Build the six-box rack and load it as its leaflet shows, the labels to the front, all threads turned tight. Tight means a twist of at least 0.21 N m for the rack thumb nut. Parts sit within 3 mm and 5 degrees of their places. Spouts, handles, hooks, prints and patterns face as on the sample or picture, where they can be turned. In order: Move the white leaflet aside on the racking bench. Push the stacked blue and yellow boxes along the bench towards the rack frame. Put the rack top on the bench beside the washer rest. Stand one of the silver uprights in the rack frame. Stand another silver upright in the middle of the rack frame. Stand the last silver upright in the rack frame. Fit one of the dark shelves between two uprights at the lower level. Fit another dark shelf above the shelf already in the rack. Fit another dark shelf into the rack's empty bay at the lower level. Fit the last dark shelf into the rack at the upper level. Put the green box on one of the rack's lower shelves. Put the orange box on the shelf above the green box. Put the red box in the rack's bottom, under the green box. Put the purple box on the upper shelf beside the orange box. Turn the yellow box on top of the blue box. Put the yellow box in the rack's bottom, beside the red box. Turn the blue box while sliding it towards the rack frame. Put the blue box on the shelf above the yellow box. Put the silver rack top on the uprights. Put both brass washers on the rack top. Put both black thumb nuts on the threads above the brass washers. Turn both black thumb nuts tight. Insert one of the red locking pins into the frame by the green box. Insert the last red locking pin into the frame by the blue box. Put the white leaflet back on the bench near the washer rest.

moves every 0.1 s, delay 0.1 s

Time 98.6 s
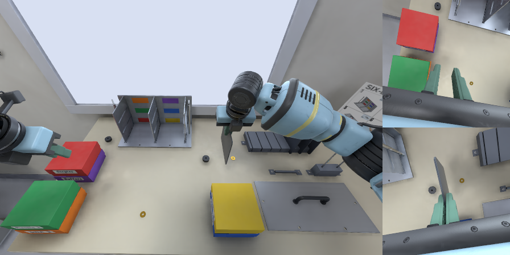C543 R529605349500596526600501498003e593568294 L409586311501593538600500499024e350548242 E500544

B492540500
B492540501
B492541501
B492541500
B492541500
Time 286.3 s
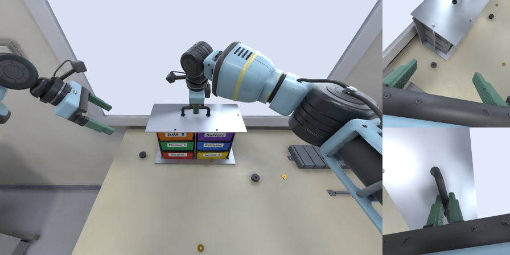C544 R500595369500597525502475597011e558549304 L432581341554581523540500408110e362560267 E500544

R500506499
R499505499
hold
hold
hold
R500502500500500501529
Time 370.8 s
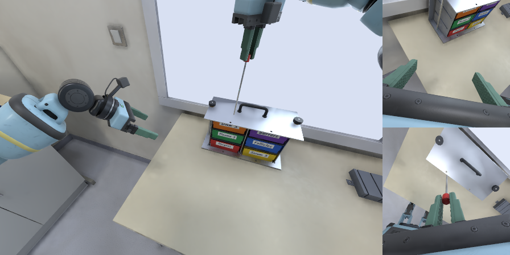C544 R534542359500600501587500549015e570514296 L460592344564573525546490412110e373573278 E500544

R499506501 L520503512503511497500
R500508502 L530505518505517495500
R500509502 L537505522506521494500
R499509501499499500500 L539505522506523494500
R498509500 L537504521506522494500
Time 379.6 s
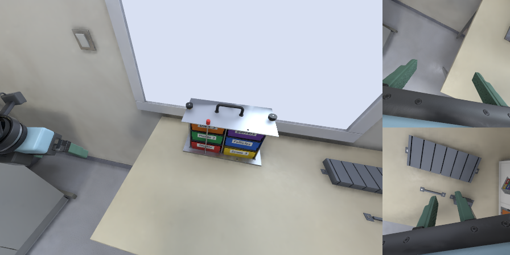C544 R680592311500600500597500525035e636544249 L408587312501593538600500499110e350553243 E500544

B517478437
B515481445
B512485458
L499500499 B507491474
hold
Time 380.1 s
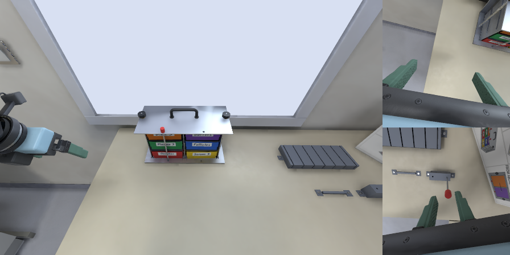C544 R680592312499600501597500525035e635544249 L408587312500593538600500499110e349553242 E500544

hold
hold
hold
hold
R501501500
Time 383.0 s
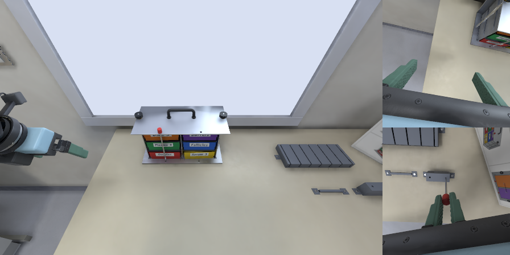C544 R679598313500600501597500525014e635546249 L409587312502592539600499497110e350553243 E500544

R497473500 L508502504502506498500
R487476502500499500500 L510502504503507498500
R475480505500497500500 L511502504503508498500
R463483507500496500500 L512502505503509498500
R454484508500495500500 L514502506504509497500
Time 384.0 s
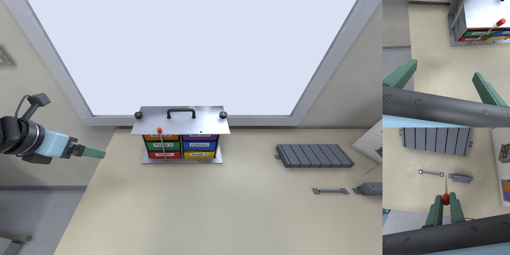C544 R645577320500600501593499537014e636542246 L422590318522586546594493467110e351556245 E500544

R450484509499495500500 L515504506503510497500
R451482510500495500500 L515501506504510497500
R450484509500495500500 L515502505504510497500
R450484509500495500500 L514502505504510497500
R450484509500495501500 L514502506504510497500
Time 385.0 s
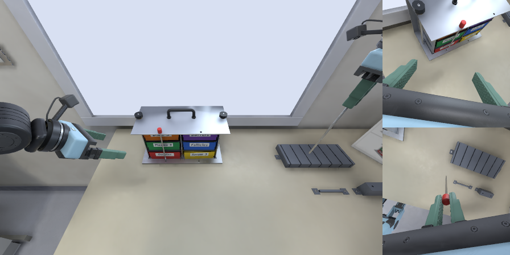C544 R590559330500600500584500554014e623529268 L438592324548576543574492433110e354562251 E500544

R450483510500495501500e474479523 L514502505504510497500
R450483509500495501500e473476521 L515502505503510497500
R450484509500495500500e469477520 L514502505504510497500
R450485509500495500500e467480520 L514503505504510497500
R450488509500495500500 L514504505503510497500
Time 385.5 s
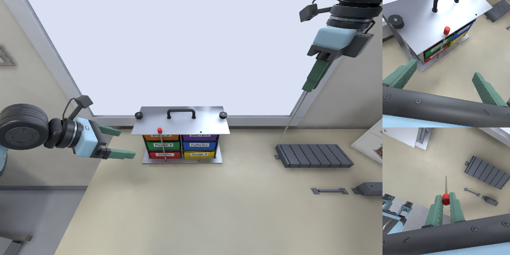C543 R563550336500600500579500561014e607518280 L446594327560570538559493420110e356566255 E500544

R449487510501494500500 L515501505504510497500
R448493510500494500500 L514502504504510497500
R448496510500495500500e459492518 L513502504504510497500
R449498509500495501500e458492516 L513502504504509498500
R449500509500495501500 L512502504503508498500
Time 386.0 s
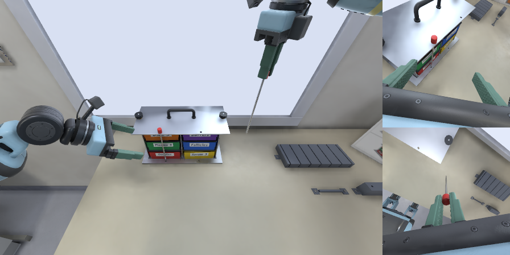C544 R535546341500600500572500569014e585513291 L453595329570564530542496409110e360571260 E500544

R449504510500495500500 L511502503502507498500
R450506510501495500500 L509501503502506498500
R453508509501495500500 L507501503502506498500
R463507506500496500500 L506501502502505499500
R474505504500497500500e474502502 L505501501502503499500
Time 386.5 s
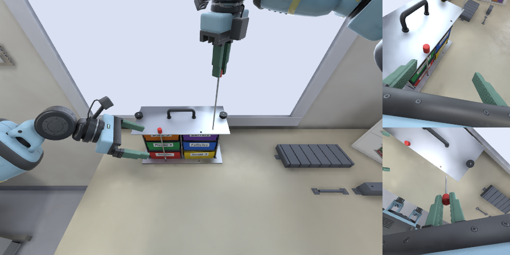C544 R508548346500600500566500576014e562515297 L458596331576560524530499405110e363574264 E500544

R487502503e488498501
hold
hold
hold
R501505501499500500500
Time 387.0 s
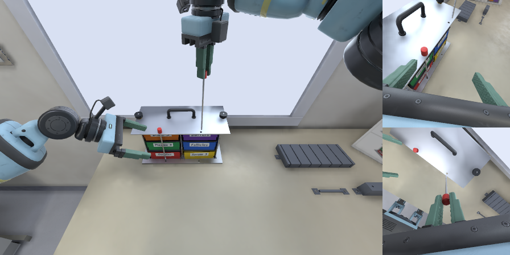C544 R503549347500600500564500577014e558514297 L459595331577560523529500404110e363574264 E500544

R502510501498500500500
hold
R501502501
R500504500
R500507500
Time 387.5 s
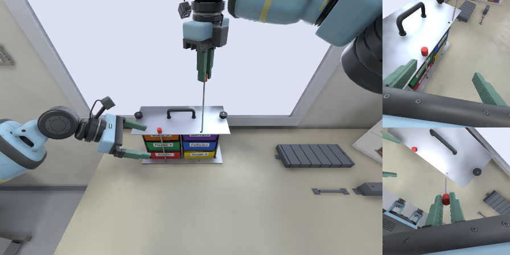C544 R504551348500600499564501577014e559516298 L459595331577560523529500404110e363574264 E500544

R500505500
R500502500
hold
hold
R500499500
R500497500
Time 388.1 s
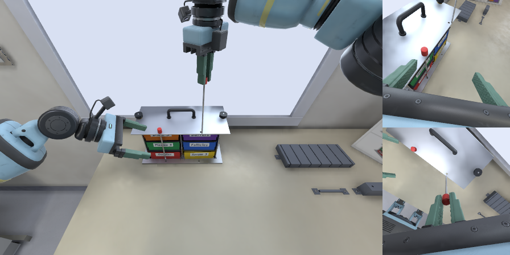C544 R504553347500600499564501577014e559516298 L459595331577560523529500404110e363575264 E500544

R501496499500500501500
R501496497
R501497498
R500499499
R500504500
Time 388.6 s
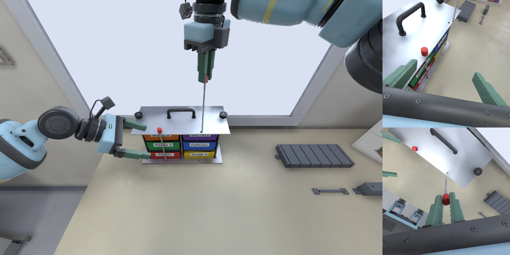C544 R504552347499600499564502577014e560516298 L459595331577560523529500404110e363574264 E500544

R500507500
R500506500
hold
hold
hold
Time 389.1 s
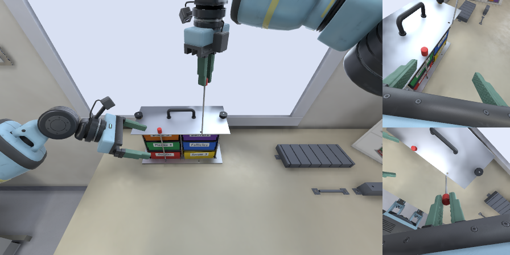C544 R504554347499600499564502577014e561517298 L459595331577560523529500404110e363574264 E500544

hold
R500511500
R500524500e508508502
R501534501501501500500
R501538501
R500541501501500500500
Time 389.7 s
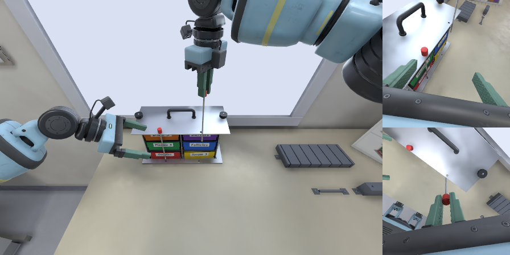C543 R504567347499600499565501576014e564522300 L459596331577560523529500404110e363575264 E500544

R500541501
R500541501e504517505
R500541501e504516504
R500540501e504517503
R500538502e503518503
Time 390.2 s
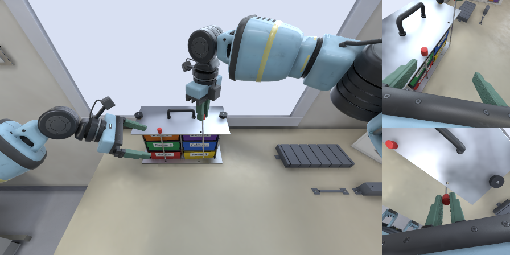C544 R504589347500600498565502576014e567533303 L459596331577560523529500404110e363575264 E500544

R500528502
R500522502
R501514503
R501512504
R501508504
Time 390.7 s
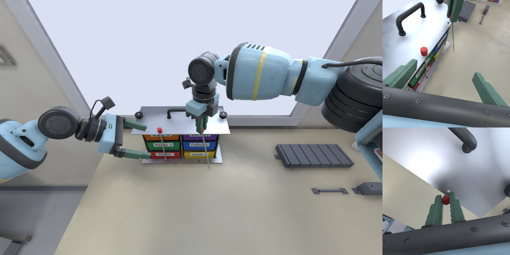C543 R504600346499600498564502576015e567538304 L459595331577560523529500404110e363575265 E500544

hold
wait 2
R501499504
R500497502501500500500
R500497501501500501500
R500497501502500502500
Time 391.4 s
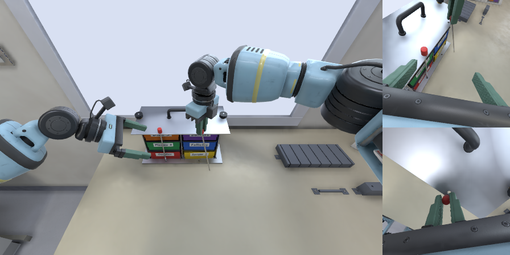C544 R504600346499600498564502577015e568538303 L459596331577560523529500404110e363575264 E500544

hold
R500499501
R500502501
R500505501
R500505501
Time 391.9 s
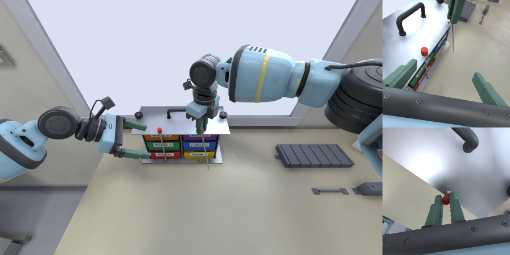C543 R504601346498600499564502577015e569539303 L459596331577560523529500404110e363575264 E500544

hold
hold
R500499502
R500497502
R500497501501500501500
R500498501502500502500
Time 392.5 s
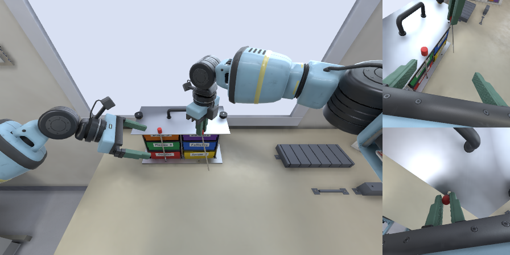C544 R504601346497600500564502577015e569539303 L459596331577560523529500404110e363575264 E500544

hold
R500500501
R500503501
R500506501
hold
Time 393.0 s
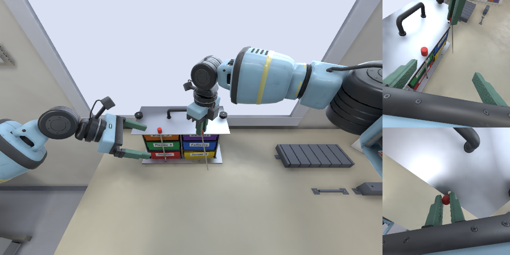C543 R504601346496600501564502577015e570539303 L459596331577560523529500404110e363575264 E500544

hold
R500500502
R500498502
R500497502501500500500
R500497501502500500500
hold
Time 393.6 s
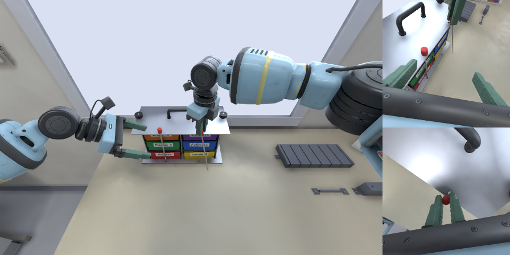C543 R504601346496600501564502577015e570539303 L459596331577560523529500404110e363575264 E500544

R500500501
R500504501
R500507501e499499500
Re499498500
hold
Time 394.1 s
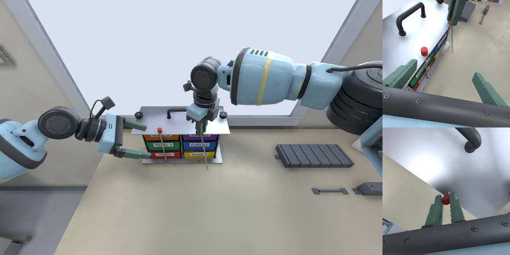C543 R504601346496600502564501577015e570538303 L459595331577560523529500404110e363575264 E500544

hold
hold
R500498497
R500492492
R500483491501500500500
R500476493502500502500
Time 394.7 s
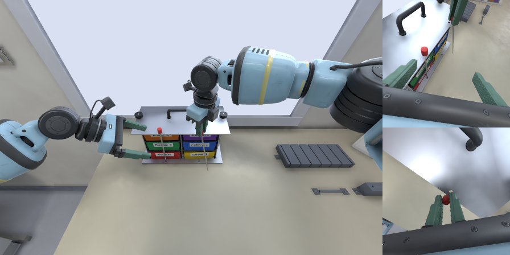C544 R504599343496600502564501577015e572536302 L459596331577560523529500404110e363574264 E500544

R500467497503500503500
R500460499504500504500
R500456500505500505500e510479493
R500455500505500505500e510479492
R499454500505500505500e507479492
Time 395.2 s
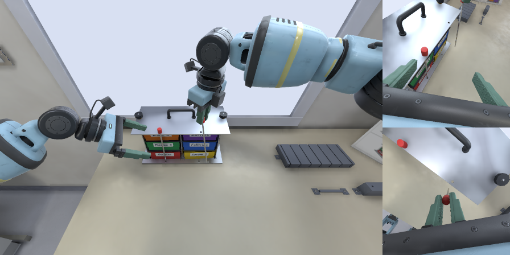C544 R504579342489599510564499577015e577526299 L459596331577560523529500404110e363574264 E500544

R499455500505500505500e506480492
R499456500505500505500e506482492
R500459500504500505500e505483492
R500466502503500504500e502487494
R500476503503500502500
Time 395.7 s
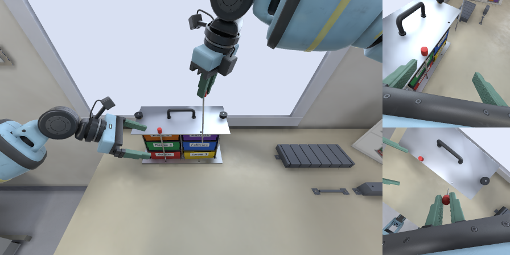C544 R503555342480596519564499577015e580517294 L459595331577560523529500404110e363574264 E500544

R500487508
R500494512
R500498513
R499501511
R500502507
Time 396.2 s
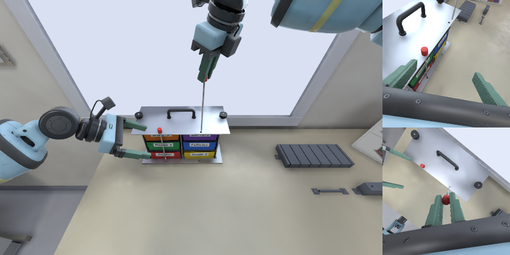C544 R503550347479596520564498576015e577517295 L459596331577560523529500404110e363575264 E500544

hold
R500500500
hold
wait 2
R500502499
R500503498
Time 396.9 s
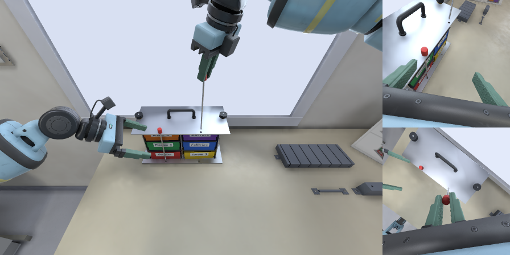C544 R503551348479596521564498576015e577517296 L459596331577560523529500404110e363575264 E500544

R500503499
hold
R500503500
R500505500
R500507500
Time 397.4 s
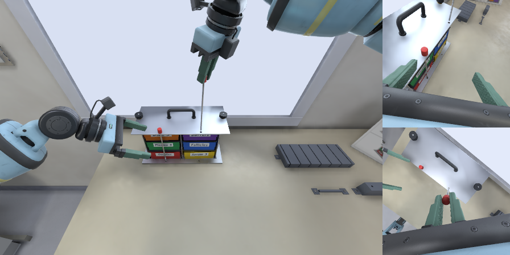C544 R503552348479596521564498576015e578518296 L459596331577560523529500404110e363575264 E500544

R500506500
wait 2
R500500500
hold
R500502500
R500511500
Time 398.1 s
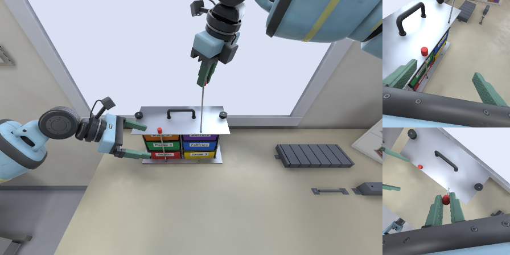C544 R503554348479596521564498576015e578519296 L459596331577560523529500404110e363575264 E500544

R500521500
R500530500e506513503
R500536500500500501500e507514503
R500539499e507515503
R500538500
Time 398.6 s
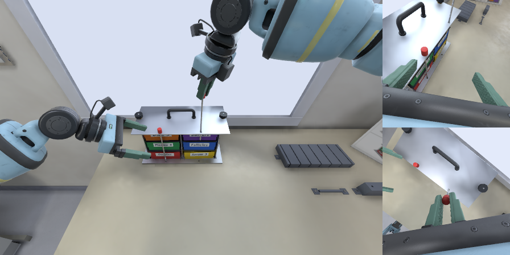C544 R503569348478595521564498576015e581525297 L459596331577560523529500404110e363575264 E500544

R500538500
R500539500
R500539499
R500537500e500515503
R499531500
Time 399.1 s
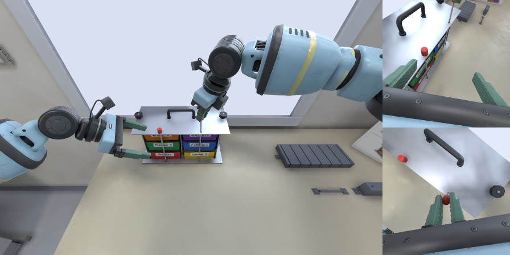C544 R503590348478595521564498576015e582535299 L459596331577560523529500404110e363574264 E500544

R499523499 L500500500
R499512499
hold
R499500500
hold
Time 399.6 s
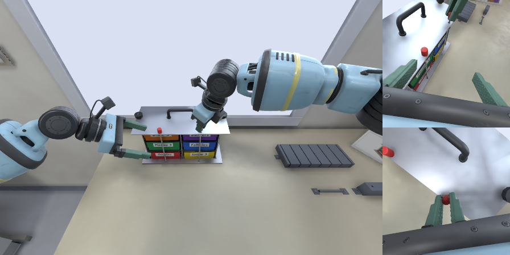C544 R503598348479595521564498576015e582538300 L459596331577560523529500404110e363575264 E500544

R499500499
R499503500
R500506500
R500507500
R500507500
hold
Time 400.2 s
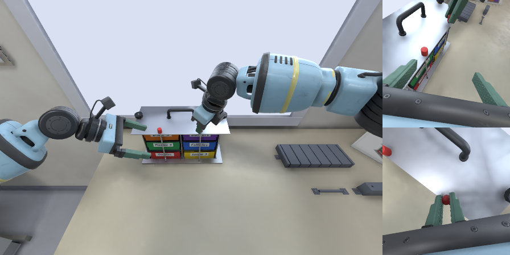C544 R503601348478595521564498577015e582540300 L459596331577560523529500404110e363575264 E500544

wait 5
R500499499
hold
hold
hold
R499500499500500500514
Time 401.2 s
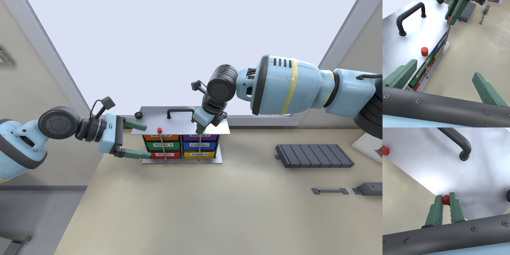C544 R503601348478595521564498577015e582540300 L459596331577560523529500404110e363575264 E500544

hold
hold
hold
R501499501 L499500500
R501490501 L495499499498497501500
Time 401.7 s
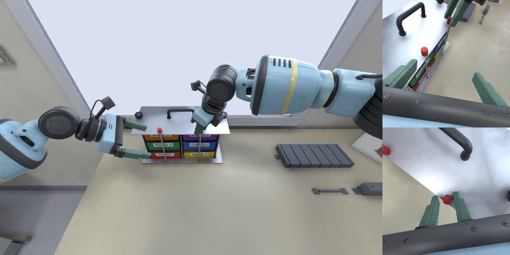C544 R503601348478595521564498577029e582540300 L459596331577560523529500404110e363575264 E500544

R502479500500500500512 L489498497497493503500
R509475499499501501500 L484496494496488504500
R519478498498502502500e518489492 L479496492494485504500
R533485498498503503500e530494487 L476496492493483504500
R544492498498503505500e540501482 L474496491493481505500
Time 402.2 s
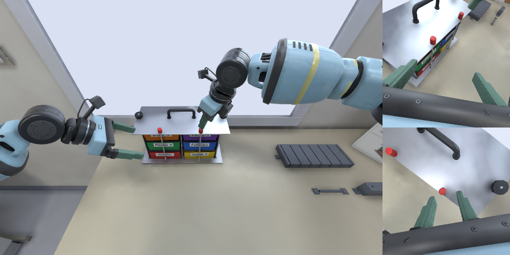C544 R511591347476595520567501575041e590536297 L450594328566567534550494414110e358568258 E500544

R549496498497504506500e543505479 L474496491493481506500
R550496497497504505500e541507477 L473496490493481506500e491483486
R549495497497504505500e538508475 L472495490493481505500
R548494497497504506500e534506474 L472494490493481505500
R549496498496504506500e531506474 L472496490492481506500
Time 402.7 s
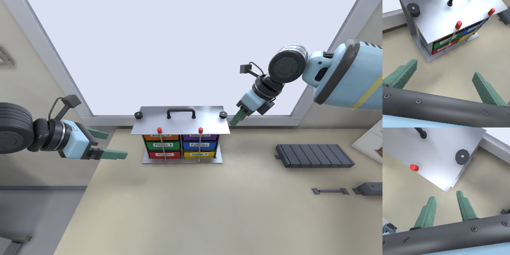C544 R538588346467593517571512569041e612539283 L435592322544578545578491438110e352560249 E500544

R549496498497504505500e528506474 L473496490492481506500
R549496498497504505500e525506474 L473495490492481505500
R549494498497504506500e522505474 L472495489493481505500
R549495497497504506500 L472496488493481506500
R549496498497504505500 L473496488492481506500
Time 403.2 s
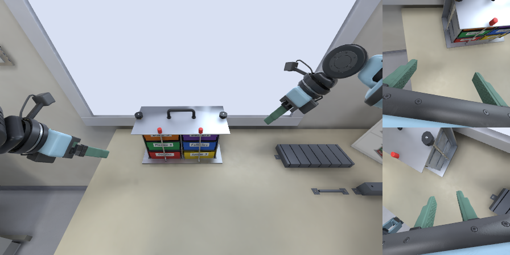C543 R565585344458590515574524563041e625543269 L420589317519588545596494471110e351555245 E500544

R547496498497504505500 L475496489493482505500
R544496498497504505500 L477496491494484504500
R536496498498503504500 L482497492495488504500
R525497499499502502500 L488498494496492503500
R513499500499501501500 L494499497498496501500
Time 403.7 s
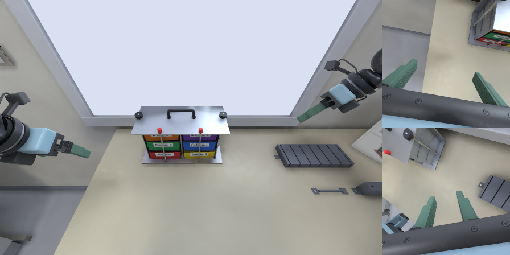C543 R586583343452587514576532557041e630545261 L409587312501593538600500498110e350553244 E500544

hold
hold
hold
hold
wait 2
B500498500
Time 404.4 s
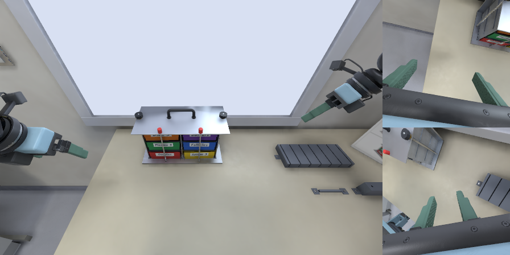C544 R587583343452587514576533557041e630545261 L408587311501593537600500499110e350553243 E500544

B500495500
R501500500 B500492500
L501499500 B500489500
B500486500
B500484500
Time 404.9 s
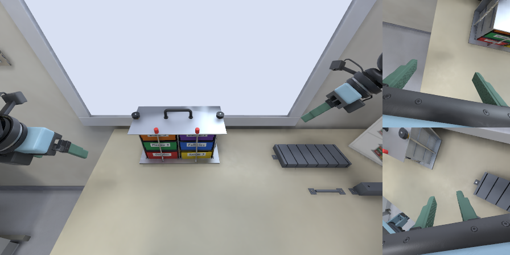C544 R587583343452587514576533557041e631545261 L408587311501593537600500499110e350553243 E500544

B500482500
B500480500
B500477500
B500475500
B501473501
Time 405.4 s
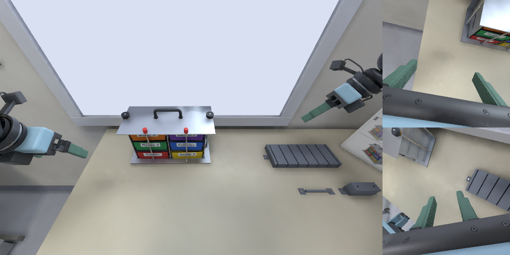C544 R587583343452587514576533557041e631545261 L408587312501593537600500499110e350553243 E500544

B501471501
B500469500
B500468500
B500466500
B500465500
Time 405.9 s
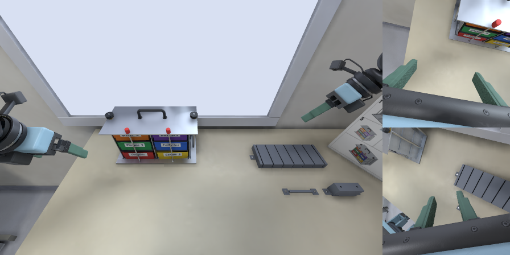C543 R587583343452587514576533557041e630545261 L408587312501593537600500499110e350553243 E500544

B500464500
B501463500
B501461500
B500460501
B500460501
